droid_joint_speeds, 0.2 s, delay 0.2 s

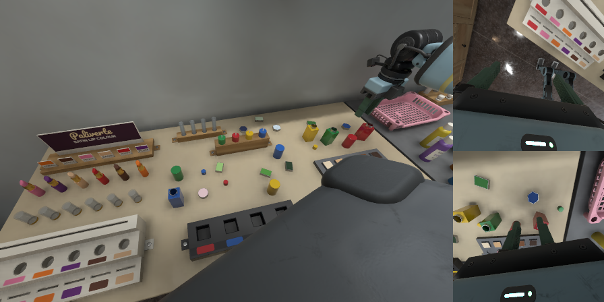R joints 118 95 -88 77 -89 89 -8, 357 -709 887, 1 1 -100, -19 -98 -2, 33. L joints 25 101 19 135 -72 92 -132, 335 369 978, 0 0 -100, 0 -100 0, 110. Torso joints 364. Base. Head -32 50. Camera 195 -41 1260, 55 -34 -77, -53 -85 0

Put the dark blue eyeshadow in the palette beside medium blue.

[-0.21, -0.14, -0.11, -0.24, 0.17, -0.31, 0.02, 0.70, 0.00, 0.00, 0.00, 0.00, 0.00, 0.00, 0.00, 0.00, 0.000, 0.000, 0.000, 0.00, 0.00, 0.00]
